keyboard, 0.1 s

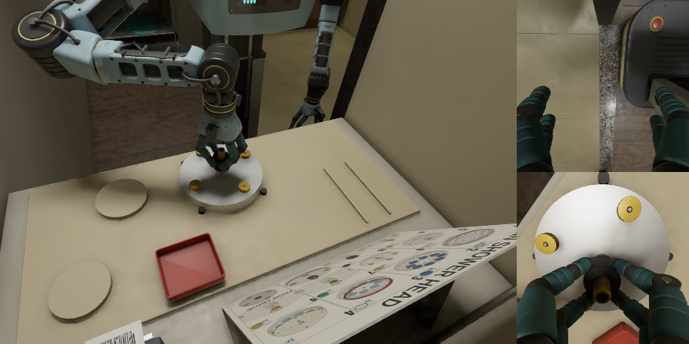R -47 472 478, 0 100 -1, 94 0 -34, 20, tips 21 -18 130, 19 18 131, -19 12 129, -19 -11 129. L 274 780 1020, 0 100 0, -91 0 -41, 112, tips 19 66 131, 19 -66 131, -19 -66 131, -19 66 131. Base. Camera 1358, 6 73 68, 100 -8 0

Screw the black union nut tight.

R> s1 q2 x14 thumb 0 1 -1 index 0 -1 -1 ring 0 -1 0
